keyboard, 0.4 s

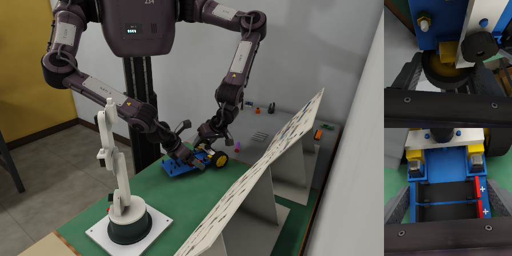R 8 522 759, 58 75 33, 50 0 -87, 99. L 43 507 853, -41 84 37, -85 -20 -48, 64. Base. Camera 546, 0 45 89, 100 0 0

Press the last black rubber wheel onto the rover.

R> r1 w1 q1 x14 L> d2 r1 s3 x9
